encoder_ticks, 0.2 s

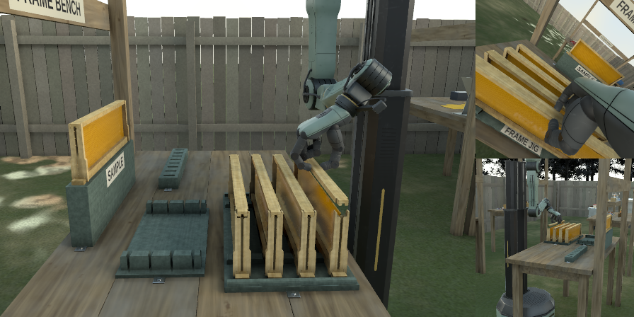R joints -105 -2 111 -41 -109 83, 116 382 153, 4 1 -100, 99 14 4, 9, tips 22 36 129, 24 74 131, 8 54 76, -13 52 67. Torso joints 805. Base. Camera 210 1367 440, 9 -96 -26, -100 -10 0
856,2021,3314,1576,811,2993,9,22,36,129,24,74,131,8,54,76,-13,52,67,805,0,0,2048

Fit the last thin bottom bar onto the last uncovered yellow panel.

856,2021,3314,1579,812,2994,0,23,45,125,26,63,126,8,53,76,-13,52,67,805,0,0,2048
